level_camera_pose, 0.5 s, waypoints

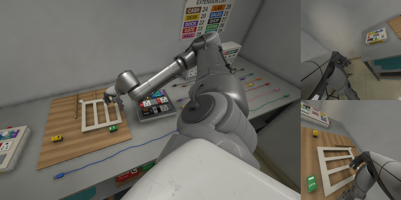R -196 533 474, -1 100 2, -85 -2 52, 75, tips 11 6 133, 26 96 135, 6 97 135, -11 44 71. L -622 332 -311, 0 100 0, 79 0 -61, 104, tips 9 10 133, 25 -112 135, 6 -113 135, -11 -113 131. Base. Head -52 46. Camera 642, 0 72 69, 100 0 0
R451633368499600502415498552075t500500500i500500500m500500500r500500500 L345583172500600500579500439104t500500500i500500500m500500500r500500500 B500500500 E500500

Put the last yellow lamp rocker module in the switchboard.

R409635345499600500402499521074 L344583172 E501500
